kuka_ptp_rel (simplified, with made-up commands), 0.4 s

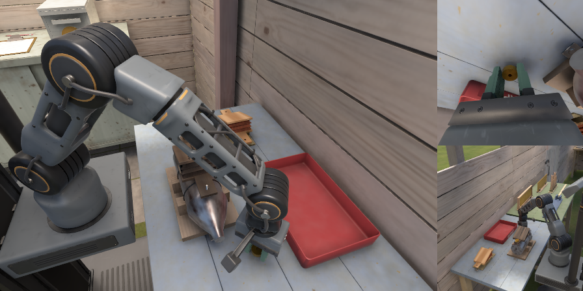R joints 34 34 99 0 46 -73, 455 -263 38, 0 0 -100, -64 76 0, 27. Torso joints 429. Camera 290 -488 564, 24 73 -64, 95 -32 -1

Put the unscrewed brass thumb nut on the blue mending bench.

PTP_REL {A1 0.01, A2 2.02, A3 0.13, A4 0.04, A5 -1.97, A6 1.42}
GRIP(37.8)
